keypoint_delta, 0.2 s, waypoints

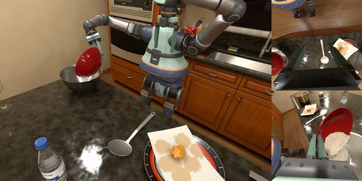R -200 333 887, 43 54 -72, -90 29 -33, 6. L 143 230 727, 0 100 0, 75 0 -66, 80. Camera 576, 2 55 83, 100 -4 0

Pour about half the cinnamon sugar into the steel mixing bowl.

R526489488476528506485521510 L500500500
